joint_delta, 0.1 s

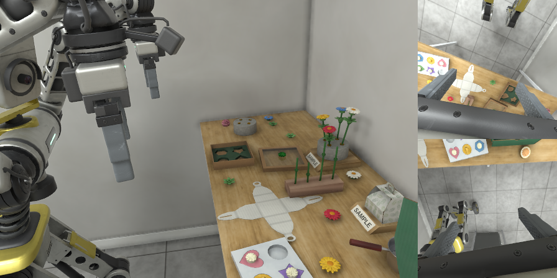R joints 2 141 5 70 139 -111 -9, 322 -462 1243, 0 0 -100, 0 -100 0, 110. L joints 149 -13 -128 48 -17 103 -133, 400 -58 1215, 0 0 -100, 0 100 0, 110. Torso joints 349. Base. Camera 351 -843 1418, 21 88 -43, 96 -27 -9

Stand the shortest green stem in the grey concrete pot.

R489502504494501502500500 L494499498493498502497500 B511500500
